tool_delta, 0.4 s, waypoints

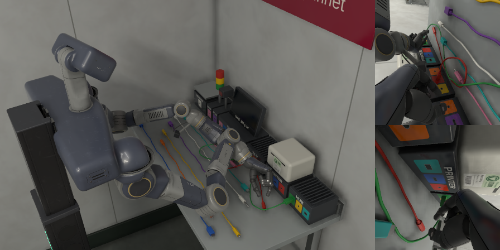R 233 1042 1041, 3 70 -71, 100 -2 2, 7, tips 15 32 124, 15 64 126, 7 43 74, -10 40 66, -21 39 60. L 112 1006 1301, 64 70 30, -42 0 91, 5, tips 15 -32 124, 15 -62 125, 7 -44 74, -10 -40 66, -21 -39 59. Base. Camera 1091, -3 57 82, 100 5 0

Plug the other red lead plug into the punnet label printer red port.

R524499527501500501501t500500500i501500500m500500499r500501499l500500500 L500500500500500500499t500500500i500500500m500500499r500500499l500500500 B501500500
